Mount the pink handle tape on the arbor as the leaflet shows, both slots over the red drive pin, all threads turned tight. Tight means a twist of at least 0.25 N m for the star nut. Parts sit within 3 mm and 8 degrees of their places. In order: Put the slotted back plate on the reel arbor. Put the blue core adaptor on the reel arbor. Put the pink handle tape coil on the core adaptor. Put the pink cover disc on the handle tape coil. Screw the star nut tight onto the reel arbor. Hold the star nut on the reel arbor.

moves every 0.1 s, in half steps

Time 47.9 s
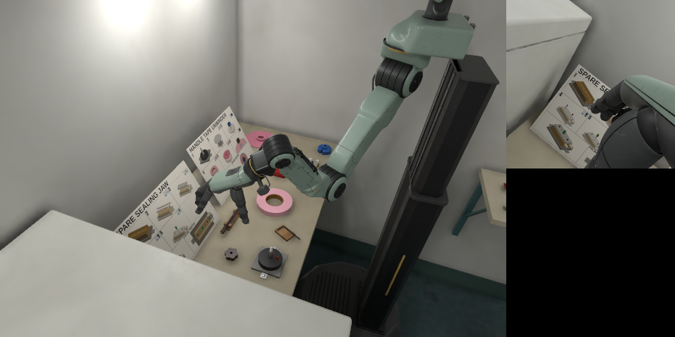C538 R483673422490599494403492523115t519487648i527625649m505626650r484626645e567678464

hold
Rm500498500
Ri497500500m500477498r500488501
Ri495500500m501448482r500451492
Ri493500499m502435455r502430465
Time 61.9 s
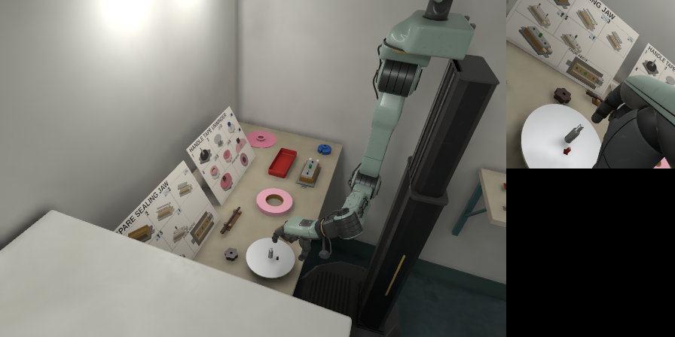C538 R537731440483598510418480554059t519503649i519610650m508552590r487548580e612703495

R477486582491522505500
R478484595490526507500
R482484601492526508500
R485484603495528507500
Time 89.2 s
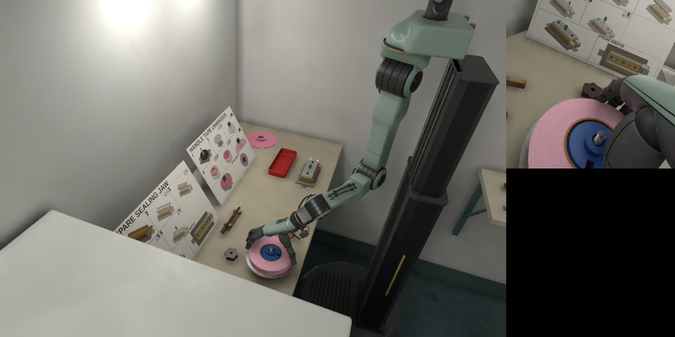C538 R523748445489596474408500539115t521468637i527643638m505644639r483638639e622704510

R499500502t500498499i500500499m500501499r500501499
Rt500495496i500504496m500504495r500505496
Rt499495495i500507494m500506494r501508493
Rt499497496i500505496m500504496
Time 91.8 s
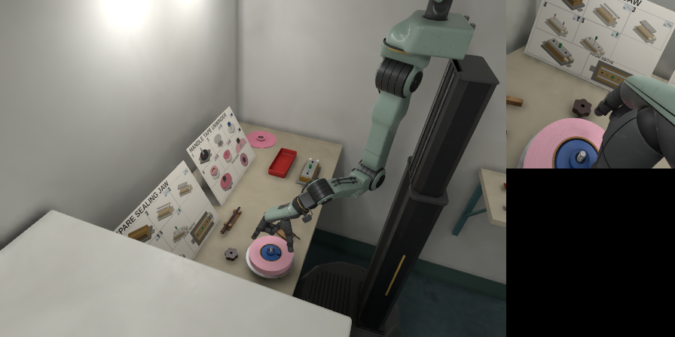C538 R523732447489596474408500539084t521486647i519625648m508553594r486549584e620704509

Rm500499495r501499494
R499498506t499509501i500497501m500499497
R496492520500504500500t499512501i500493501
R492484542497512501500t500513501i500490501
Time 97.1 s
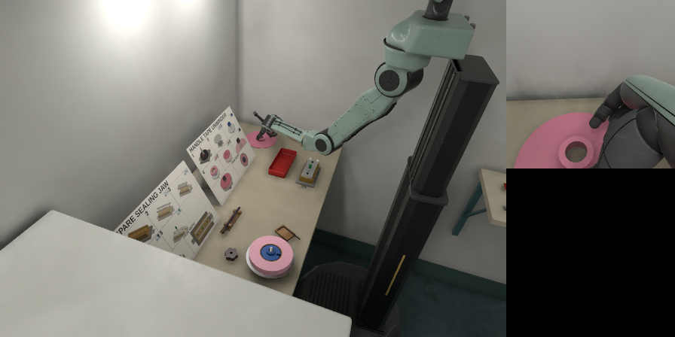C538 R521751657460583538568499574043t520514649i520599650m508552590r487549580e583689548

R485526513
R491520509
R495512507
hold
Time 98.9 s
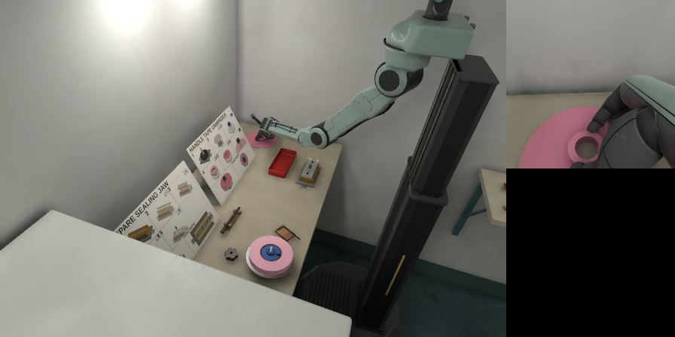C538 R519756659460583538568500574028t521523648i520588650m508552584r487549575e579685552

Rm500500496r500500497
Rm500500496r500501497
R500498500
R500490500m500500496r500501497
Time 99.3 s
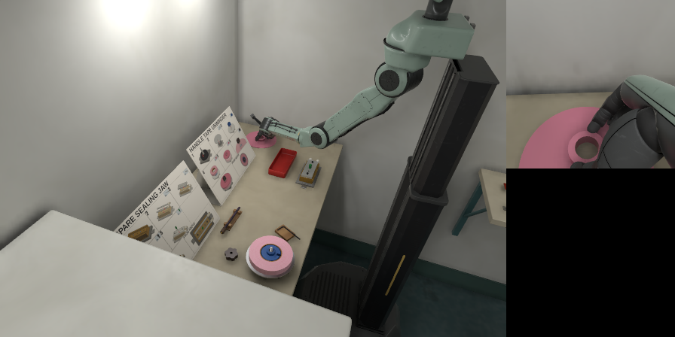C538 R519756659460583538568500574027t521523648i520588650m508552579r487549571e579685552

R500478496
R505458485500496500500
R511444474500494500500m500502498r500501498
R519442462500492500500
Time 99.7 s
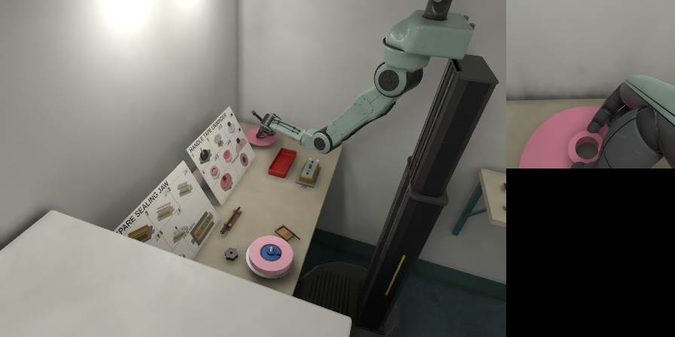C538 R520748656459584537566500575028t520524648i520588650m508553576r487550569e584690547

R519446452501490498500
R521448443503488499500
R518446436503486499500
R517446427503484499500
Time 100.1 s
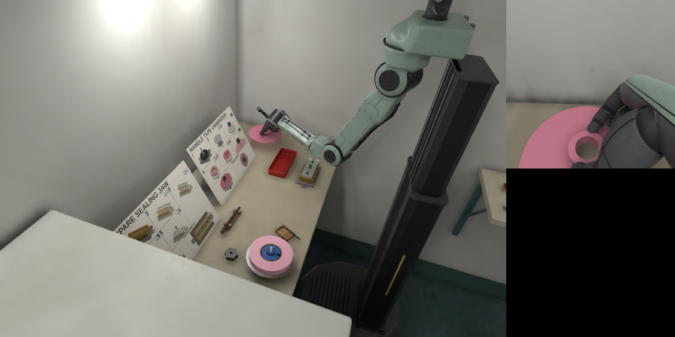C538 R524738646457583534560498580028t520524648i520588650m508554575r487551567e593697535

R512448418503482499500
R508454414501482498500
R500460410501480498500
R495464408503480499500
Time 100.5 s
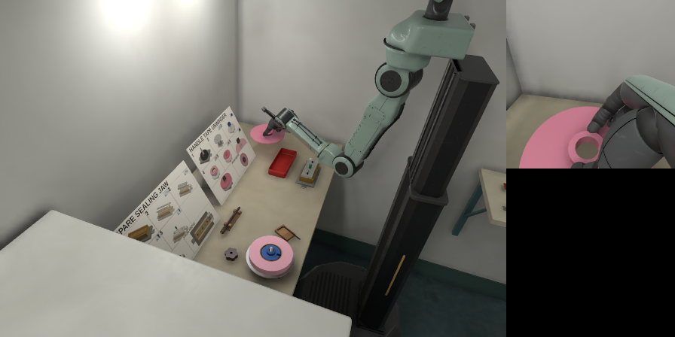C538 R526726625454584529548496588028t520524648i520588650m508554575r487551567e603702523

R487470405503480499500
R483474405501480498500
R479478403501480498500
R477482404500480500500
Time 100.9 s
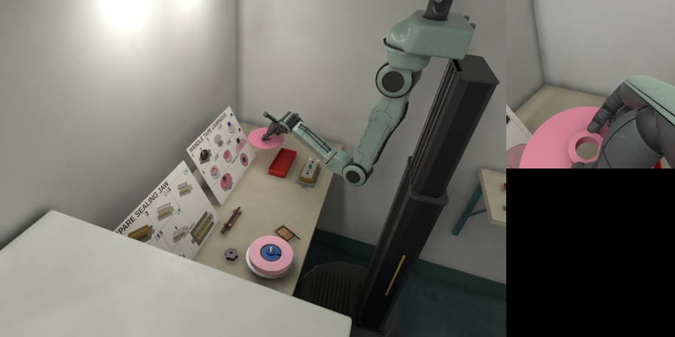C538 R522719604451584524535493594028t520523648i520588650m508554575r487551567e611704514

R475484404500482500500t501513498r500501500
R473486403498484499500
R471488402498484499500
R470488404498484499500
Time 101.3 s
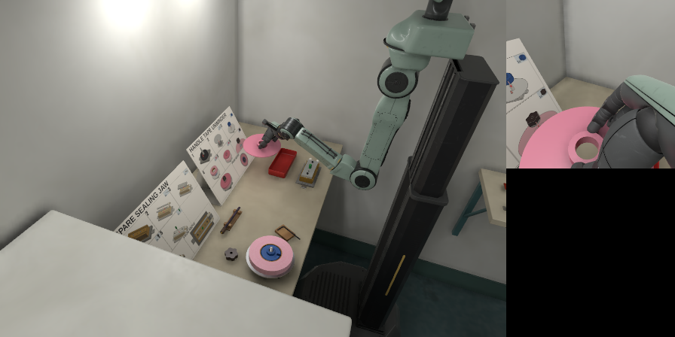C538 R517716582449584518523493597028t520523648i520587650m508554575r487552567e616704510

R473490403498484499500t502514498
R474492401496486498500
R476492402496486500500
R476492402496486500500
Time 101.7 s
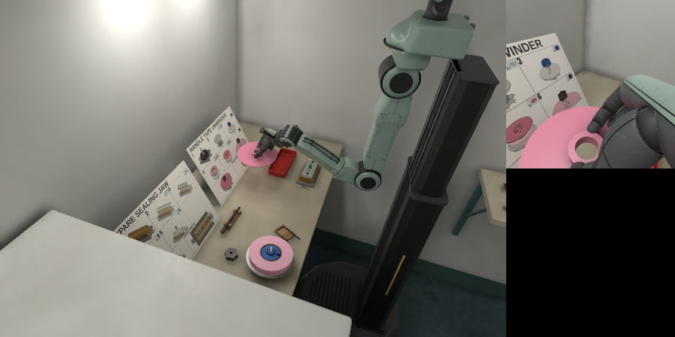C538 R511714560448584512513494599029t521523649i520587650m508554575r487552567e618704509

R480492402495486498500
R483494401495486498500
R485496400496486500500
R490496399497484501500
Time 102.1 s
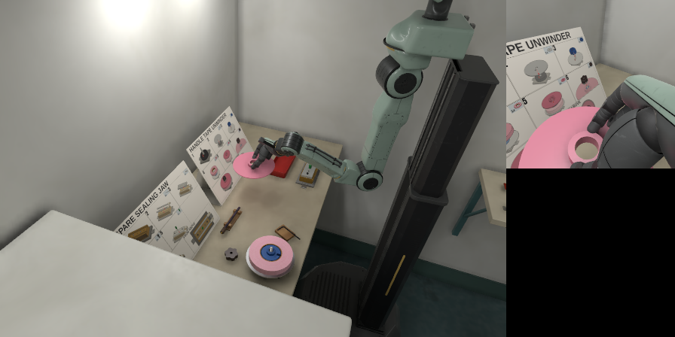C538 R507713538448585505504496600029t521523649i520587650m508554575r487552567e618704508

R495498402497482501500
R499500403497480501500
R502504402497478501500
R503508403499476502500
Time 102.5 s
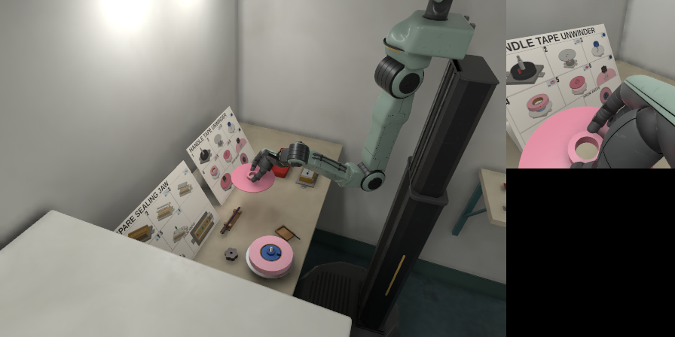C538 R507713517447585498490497599029t521523649i520587650m508554575r487552567e619704508

R505510404501474503500
R507512405501472503500
R512516405498470504500
R514520404498470504500
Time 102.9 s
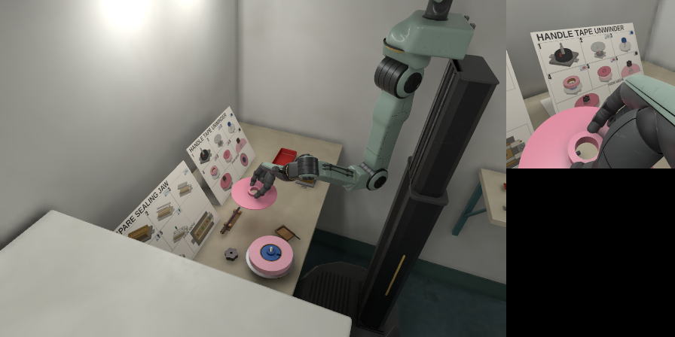C538 R509716495446584488471495595029t521523649i520587650m508554575r487552567e623704510

R517522402501470503500
R519522403499470502500
R522526405497470501500
R525528408496472500500
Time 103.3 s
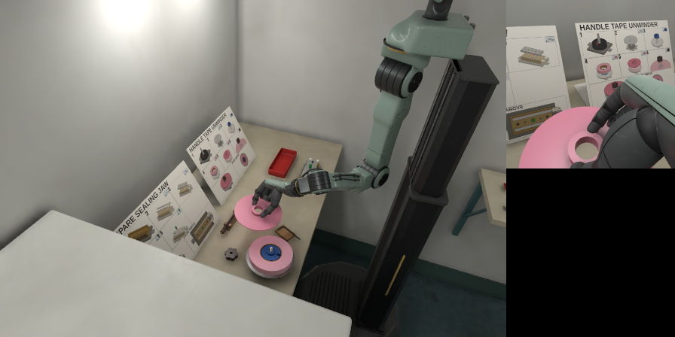C538 R513720474449583477451493587029t521523649i520587650m508554575r487552567e625704513

R528532412496474498500
R531532415495476496500
R532532422493480495500
R528530431494484493500
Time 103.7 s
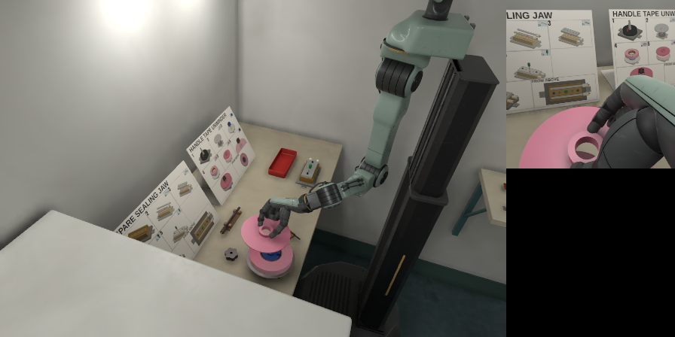C538 R520727455455583467437497578029t521523649i520587650m508554575r487552567e624704514

R523526449496488494500
R515516467497492497500
R508508486
hold
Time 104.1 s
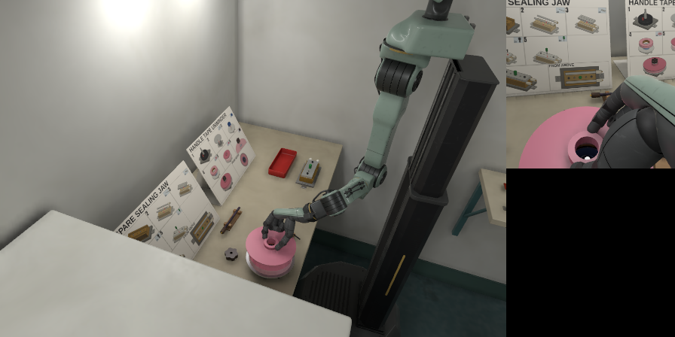C538 R523731447459584463433500574029t521523649i520587650m508554575r487552567e623704513

hold
R500500500
R500506500
R500512500501498498500
